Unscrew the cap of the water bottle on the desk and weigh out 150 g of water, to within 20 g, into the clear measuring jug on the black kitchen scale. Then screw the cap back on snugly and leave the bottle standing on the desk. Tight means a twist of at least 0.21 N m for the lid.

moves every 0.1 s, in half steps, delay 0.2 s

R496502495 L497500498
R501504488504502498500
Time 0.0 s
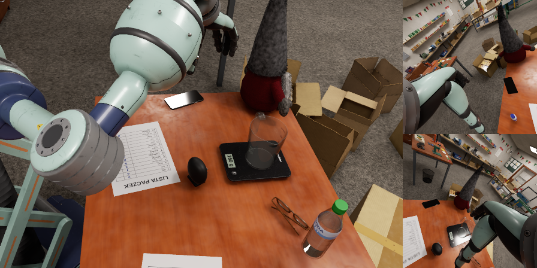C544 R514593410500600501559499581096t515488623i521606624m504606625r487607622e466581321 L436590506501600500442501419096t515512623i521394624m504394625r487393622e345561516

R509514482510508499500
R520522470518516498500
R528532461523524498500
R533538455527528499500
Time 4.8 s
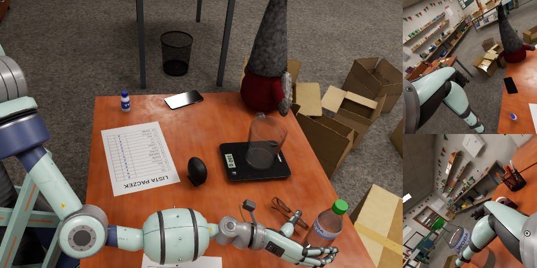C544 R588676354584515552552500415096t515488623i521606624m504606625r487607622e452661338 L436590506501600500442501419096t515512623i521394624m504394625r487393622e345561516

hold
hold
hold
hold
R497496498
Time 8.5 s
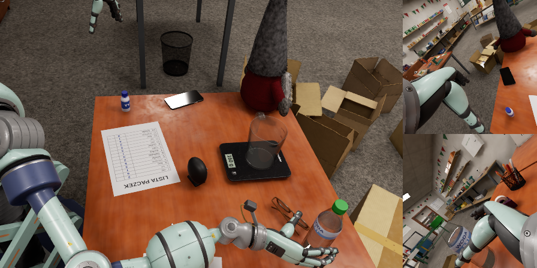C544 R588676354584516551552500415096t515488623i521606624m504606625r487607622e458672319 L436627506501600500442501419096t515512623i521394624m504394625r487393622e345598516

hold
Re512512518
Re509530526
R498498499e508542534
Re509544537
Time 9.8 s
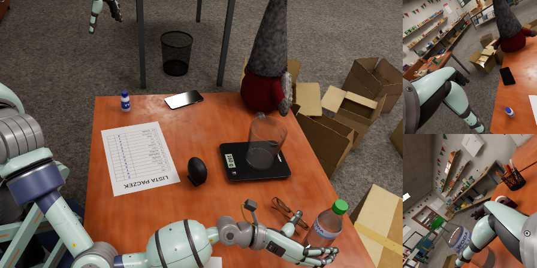C544 R588676354584516551552501415096t515488623i521606624m504606625r487607622e456690332 L436627506501600500442501419096t515512623i521394624m504394625r487393622e345598516

R504502486500476500500e511432445
R507504486499468502500e518408437
R512504486500466500500e528396451
R515502488500466500500
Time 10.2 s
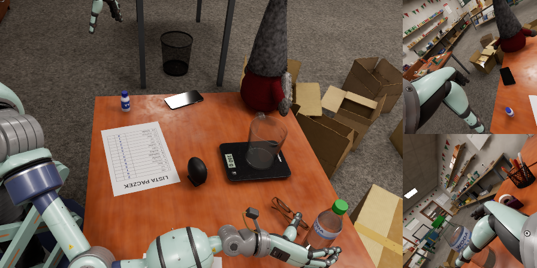C544 R589677353575516564565500424096t515488623i521606624m504606625r487607622e456680323 L436627506501600500442501419096t515512623i521394624m504394625r487393622e345598516

R518504495502468501500
R522506503502468501500
R520506513500472500500e574412547
R515504517500480500500
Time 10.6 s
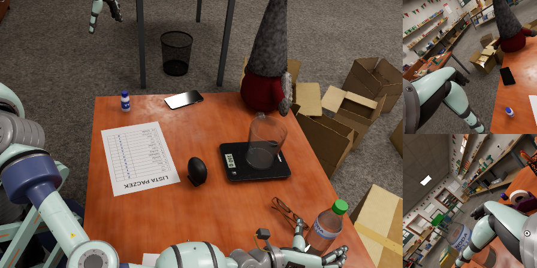C544 R593678353558515580581501442096t515488623i521606624m504606625r487607622e465656319 L436627506501600500442501419096t515512623i521394624m504394625r487393622e345598516

R512502518500490500500e550460550
R512500518500492500500e550460558
R512504522500492500500e553466569
R516506530500494500500e551478575
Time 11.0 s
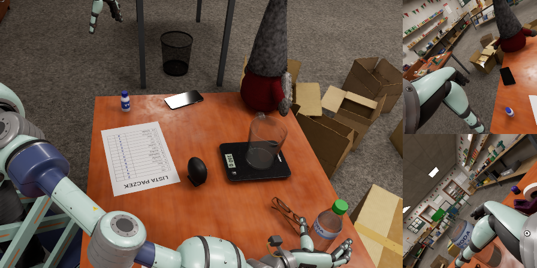C544 R597679357549515586587500451096t515488623i521606624m504606625r487607622e473648325 L436627506501600500442501419096t515512623i521394624m504394625r487393622e345598516

R519508539
R517510540
R511508531
R503504517
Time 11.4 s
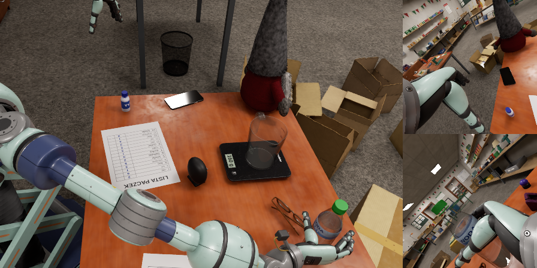C544 R601681364545515588589500454096t515488623i521606624m504606625r487607622e482643337 L436627506501600500442501419096t515512623i521394624m504394625r487393622e345598516

hold
R496496499
Rt500501500i500499500m500499500r500499500
Rt500504501i500496501m500496500r500496500
Rt500504501i500495501m500495500r500495500
Rt500506501i500493501m500495500r500495500
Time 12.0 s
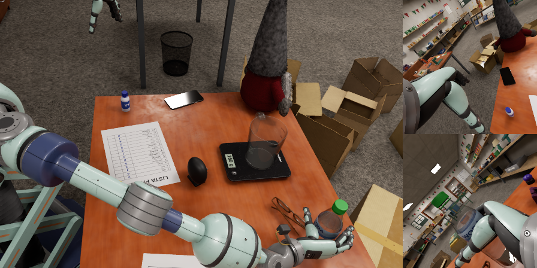C544 R603682367546515588589500454096t515488623i521605624m504606625r487606622e484644343 L436627506501600500442501419096t515512623i521394624m504394625r487393622e345598516

Rt500507500i500494500m500495500r500495500
Rt500506500i500495500m500495500r500495500
Rt500505500i500496500m500495500r500495500
Rt500506500i500495500m500495500r500495500
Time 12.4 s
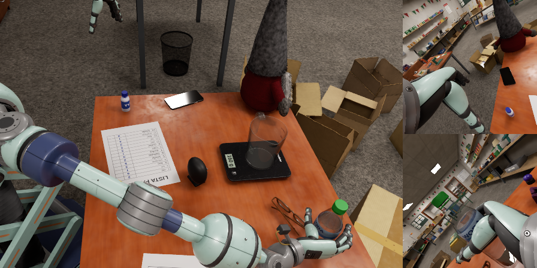C544 R603683367546515588589500454088t515496624i521597626m504600625r488600622e484644343 L436627506501600500442501419096t515512623i521394624m504394625r487393622e345598516

Rt500506500i500495500m500495500r500495500
Rt500506500i500496500m500495500r500495500
Rt500505500i500495500m500495500r500495500
Rt500505500i500495500m500495500r500495500
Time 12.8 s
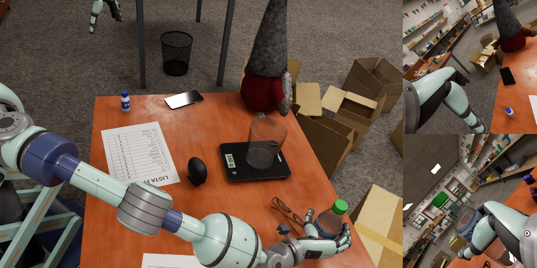C544 R603683367546515588589500454073t515504624i521590625m504593625r488592622e484644343 L436627506501600500442501419096t515512623i521394624m504394625r487393622e345598516

Rt500505500i500495500m500495500r500495500
Rt500505500i500495500m500495500r500495500
Rt500505500i500495500m500495500r500495500
Rt500504500i500495500m500495500r500495500
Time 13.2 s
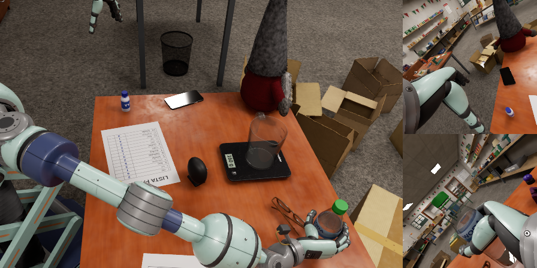C544 R603683367546515588589500454062t515509624i521585625m504587625r488587622e484644343 L436627506501600500442501419096t515512623i521394624m504394625r487393622e345598516

Rt500504500i500495500m500495500r500495500
Rt500504500i500495500m500495500r500495500
Rt500504500i500495500m500495500r500495500
Rt500504500i500495500m500495500r500495500
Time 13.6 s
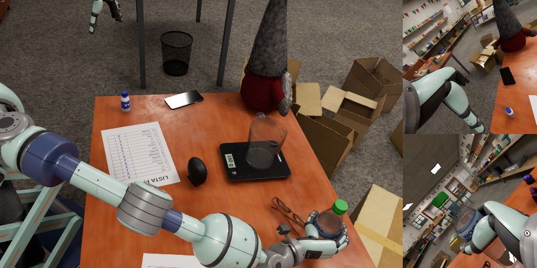C544 R603683367546515588589500454049t515515624i521578625m504580625r488580622e484644343 L436627506501600500442501419096t515512623i521394624m504394625r487393622e345598516

Rt500499500i500501500m500495500r500495500
Ri500501500m500495500r500501500
Rm500495500r500501500
Rm500495500
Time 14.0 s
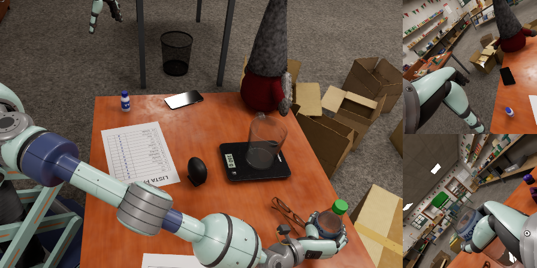C544 R603683367546515588589500454044t515516624i521575626m504573625r488575622e484644343 L436627506501600500442501419096t515512623i521394624m504394625r487393622e345598516

Rm500495500
Rm500495500
Rm500495500
Rt500509499i500495499m500499499r500499500
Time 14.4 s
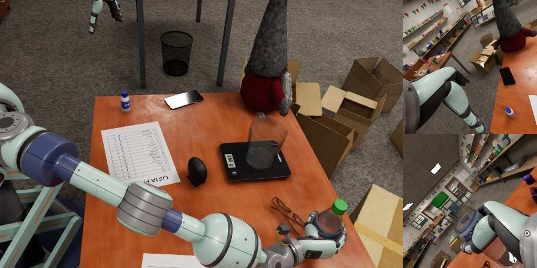C544 R603683367546515588589500454042t515515624i521576626m504568625r488577622e484644343 L436627506501600500442501419096t515512623i521394624m504394625r487393622e345598516

Rt501520497i500489498m500497498r500497499
Rt502529493i500485497m500494497r500496499
Ri500487497m500491496r500496499
Rt501523494i499486497m500489496r500496500
